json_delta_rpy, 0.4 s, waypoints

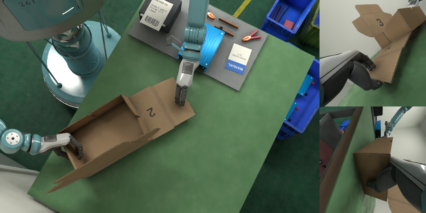R 528 -121 37, 66 26 -71, -15 97 21, 3, tips 14 35 123, 19 54 124, 4 53 125. L 479 290 46, 44 -28 -86, -72 47 -52, 42, tips 15 -18 124, 22 -74 125, 4 -75 125. Base. Camera 754 96 1408, -19 8 -98, 40 92 0

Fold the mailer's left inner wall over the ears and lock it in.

{"right": {"position": {"x": -1.3, "y": 1.6, "z": -4.4}, "rotation": {"roll": -5.1, "pitch": -1.8, "yaw": 0.7}, "grip": 0.00, "thumb": {"thumb_x": 2.3, "thumb_y": 30.1, "thumb_z": -14.0}, "index": {"index_x": 0.9, "index_y": -17.2, "index_z": -8.3}, "middle": {"middle_x": 0.1, "middle_y": -10.3, "middle_z": -5.4}}, "left": {"position": {"x": 15.3, "y": -38.9, "z": 60.8}, "rotation": {"roll": 1.5, "pitch": 2.9, "yaw": -1.3}, "grip": 0.42, "thumb": {"thumb_x": 0.1, "thumb_y": -2.2, "thumb_z": -0.1}, "index": {"index_x": 0.2, "index_y": -0.1, "index_z": 0.0}, "middle": {"middle_x": 0.0, "middle_y": 0.8, "middle_z": 0.2}}, "base": {"forward": -0.1, "left": 0.0, "turn_left": 0.0}}
